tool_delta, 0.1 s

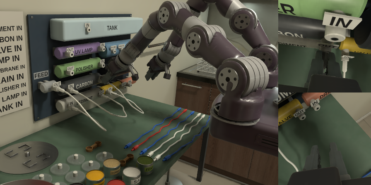R 76 349 1285, -35 76 55, 84 -1 54, 21. L -131 354 1201, -55 75 38, 56 -1 83, 11. Base. Camera 1398, 2 32 95, 100 -6 0

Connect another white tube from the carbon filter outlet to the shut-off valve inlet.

R501498504500500500500 L500500499502502498489 B500500500
